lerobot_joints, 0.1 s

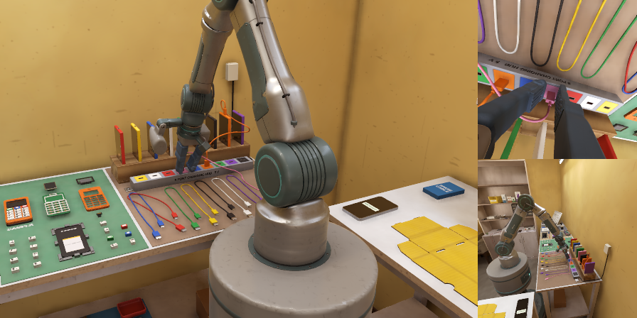R joints -23 30 120 18 13 -18, 522 228 49, 26 19 -95, -41 91 7, 21. Torso joints 171. Base. Camera -764 212 622, 91 -11 -39, -11 -99 3
{"j1.pos": -23.0, "j2.pos": 29.8, "j3.pos": 119.5, "j4.pos": 18.4, "j5.pos": 13.0, "j6.pos": -18.2, "grip.pos": 23, "t1.pos": 171.1, "forward.pos": 0.0, "left.pos": 0.0, "turn_left.pos": 0.0}

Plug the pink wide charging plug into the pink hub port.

{"j1.pos": -23.2, "j2.pos": 26.8, "j3.pos": 122.5, "j4.pos": 18.0, "j5.pos": 13.0, "j6.pos": -17.6, "grip.pos": 23, "t1.pos": 171.1, "forward.pos": 0.2, "left.pos": -0.1, "turn_left.pos": 0.0}
